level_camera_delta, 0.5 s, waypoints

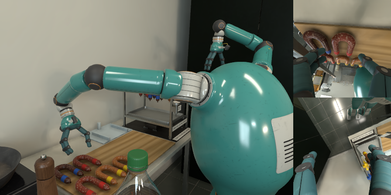R 417 102 1244, 0 100 0, -83 0 -55, 126, tips 0 -75 146, 12 74 147, -12 74 147. L -288 424 820, 42 82 -40, 59 9 80, 82, tips 0 50 145, 12 -49 147, -12 -49 146. Base. Camera 504, 0 23 97, 100 -1 0

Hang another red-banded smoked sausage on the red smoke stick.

R500500500i500500500 L507551494499500499499t500500500i500500500m500499500
